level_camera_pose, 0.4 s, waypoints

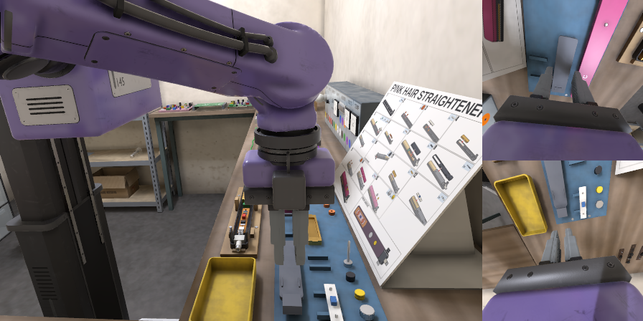R 44 227 323, 0 100 0, 99 0 -11, 13. L 147 306 803, 0 100 0, -99 0 11, 39. Base. Camera 348, -2 32 95, 100 7 0
R511557331500600500599500489013 L537576451500600500401500511039 B500500500

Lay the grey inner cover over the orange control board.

L537583451500600500401500511039
